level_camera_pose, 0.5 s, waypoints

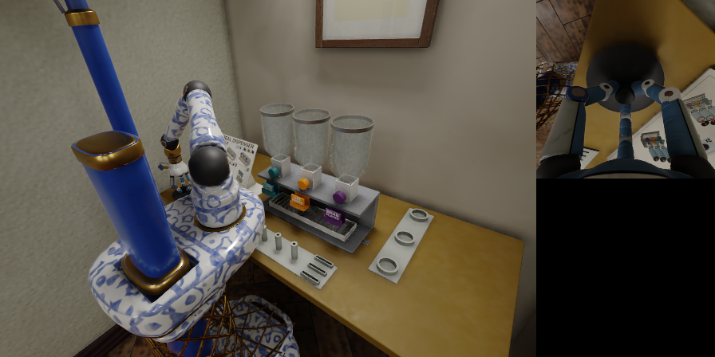R -467 681 1082, 0 100 0, 67 0 74, 21, tips 0 -19 146, 15 9 146, -16 9 146. Base. Camera 716, -4 52 85, 100 8 0
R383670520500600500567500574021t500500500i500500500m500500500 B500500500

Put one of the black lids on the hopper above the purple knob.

R408630507500600500567500574006t500515493i481489488m519489489
